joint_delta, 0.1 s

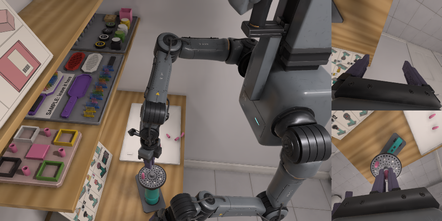R joints 99 2 -112 86 -69 10 27, 466 24 264, 0 -1 -100, -54 -84 1, 12. L joints -5 0 5 120 8 -86 -12, 479 301 204, 48 6 -88, -2 100 6, 94. Torso joints 722. Base. Camera 514 698 1175, -11 -73 -67, -99 12 4

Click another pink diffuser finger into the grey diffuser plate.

R481434489414508514492488 L500499500500500500499500 B500500500
